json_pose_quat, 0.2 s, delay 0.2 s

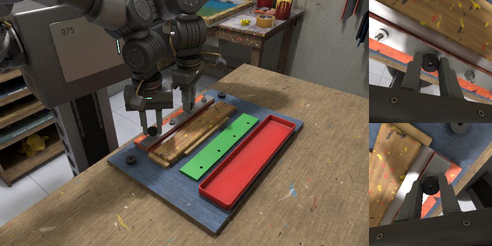R 415 -15 65, 0 0 -100, -61 -79 0, 25. L 393 133 65, 0 0 -100, 39 -92 0, 24. Camera 904 -339 507, -60 54 -59, 67 74 -2
{"right": {"position": [0.415, -0.015, 0.065], "rotation": [0.001, 0.947, -0.321, 0.000], "gripper": 0.025}, "left": {"position": [0.393, 0.133, 0.065], "rotation": [0.001, -0.980, -0.198, 0.001], "gripper": 0.024}}

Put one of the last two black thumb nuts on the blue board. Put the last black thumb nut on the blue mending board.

{"right": {"position": [0.415, -0.016, 0.065], "rotation": [0.001, 0.990, 0.143, 0.000], "gripper": 0.000}, "left": {"position": [0.393, 0.134, 0.065], "rotation": [0.001, -0.787, -0.617, 0.002], "gripper": 0.000}}
